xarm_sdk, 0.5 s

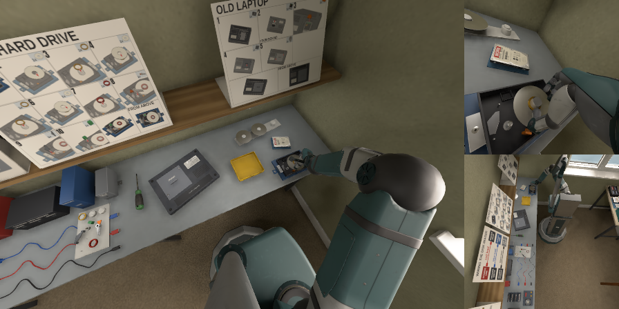R 432 438 37, -9 11 -99, 81 59 -1, 29, tips 16 16 107, 16 77 108, 6 44 74. Base. Head 68 62. Camera -36 233 801, 18 43 -88, 93 -38 0
arm.set_servo_cartesian([431.9, 437.5, 37.4, -179.4, -8.3, 126.3])
arm.set_gripper_position(258)
arm.move_thumb(16.2, 16.4, 107.0)
arm.move_index(15.9, 77.4, 107.6)
arm.move_middle(6.2, 43.8, 74.2)
base.move(0.0, 0.0, 0.0)
head.move(67.9, 62.0)

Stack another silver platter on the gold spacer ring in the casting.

arm.set_servo_cartesian([431.7, 437.2, 57.5, -179.4, -8.3, 126.3])
arm.set_gripper_position(257)
arm.move_thumb(16.2, 16.2, 107.3)
arm.move_index(15.9, 77.5, 107.3)
arm.move_middle(6.2, 43.9, 74.2)
base.move(0.1, 0.0, 0.0)
head.move(67.8, 62.0)
